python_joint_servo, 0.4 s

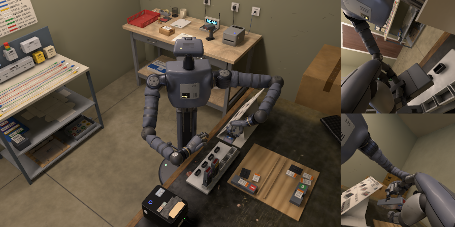R joints 48 12 -41 71 131 -91 -70, 441 46 1123, -54 64 -54, -24 50 83, 46, tips 15 16 124, 23 77 126, 6 77 126, -10 40 66, -22 39 59. L joints 79 82 -88 118 137 -64 -117, 380 229 1080, 32 -41 -85, 62 77 -15, 3, tips 19 -33 107, 18 -58 109, 7 -45 63, -10 -43 56, -22 -42 51. Torso joints 792. Base. Camera 1597 -163 2362, -75 2 -66, 6 100 -4
right.servo_j([0.834, 0.207, -0.709, 1.234, 2.292, -1.591, -1.223])
right.gripper.move(0.046)
right.move_thumb(0.015, 0.016, 0.124)
right.move_index(0.023, 0.077, 0.126)
right.move_middle(0.006, 0.077, 0.126)
right.move_ring(-0.010, 0.040, 0.066)
right.move_little(-0.022, 0.039, 0.059)
left.servo_j([1.373, 1.430, -1.533, 2.059, 2.391, -1.109, -2.049])
left.gripper.move(0.003)
left.move_thumb(0.019, -0.033, 0.107)
left.move_index(0.018, -0.058, 0.109)
left.move_middle(0.007, -0.045, 0.063)
left.move_ring(-0.010, -0.043, 0.056)
left.move_little(-0.022, -0.042, 0.051)
torso.move(0.792)
base.move(0.000, 0.000, 0.000)

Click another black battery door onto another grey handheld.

right.servo_j([0.833, 0.207, -0.708, 1.236, 2.292, -1.590, -1.223])
right.move_middle(0.006, 0.078, 0.126)
right.move_little(-0.021, 0.039, 0.059)
left.servo_j([1.340, 1.169, -1.496, 2.026, 2.283, -1.149, -2.285])
left.gripper.move(0.000)
left.move_thumb(0.020, -0.050, 0.097)
left.move_index(0.022, -0.042, 0.098)
left.move_ring(-0.010, -0.042, 0.056)
left.move_little(-0.021, -0.041, 0.052)
